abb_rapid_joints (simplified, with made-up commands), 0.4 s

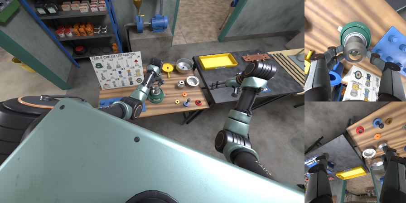R joints 30 5 92 7 -106 -94, 608 -262 306, 27 3 -96, -9 100 0, 126, tips 0 -75 146, 12 74 147, -12 74 147. L joints 29 -8 68 -6 -96 -27, 574 173 164, 1 -1 -100, -86 50 -2, 52, tips 0 35 146, 12 -34 147, -12 -35 147. Torso joints 862. Base. Camera 114 23 843, 42 17 -89, 37 -93 0
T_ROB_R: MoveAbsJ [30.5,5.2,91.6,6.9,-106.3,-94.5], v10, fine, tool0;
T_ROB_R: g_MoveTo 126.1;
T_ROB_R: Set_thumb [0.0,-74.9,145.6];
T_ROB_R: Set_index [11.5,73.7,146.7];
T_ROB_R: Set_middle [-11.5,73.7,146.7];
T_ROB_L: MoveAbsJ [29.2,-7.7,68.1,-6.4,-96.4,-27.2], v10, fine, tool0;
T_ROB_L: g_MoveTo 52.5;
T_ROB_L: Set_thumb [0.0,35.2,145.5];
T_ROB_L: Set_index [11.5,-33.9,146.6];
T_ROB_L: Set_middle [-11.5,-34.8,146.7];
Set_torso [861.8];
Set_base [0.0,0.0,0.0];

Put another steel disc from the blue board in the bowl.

T_ROB_R: Set_middle [-11.5,73.6,146.8];
T_ROB_L: MoveAbsJ [29.2,-7.6,64.0,-6.2,-92.5,-26.9], v60, fine, tool0;
T_ROB_L: g_MoveTo 37.7;
T_ROB_L: Set_thumb [0.0,25.4,143.9];
T_ROB_L: Set_index [11.5,-26.2,145.6];
T_ROB_L: Set_middle [-11.5,-26.1,145.6];
Set_base [-0.1,0.1,0.0];
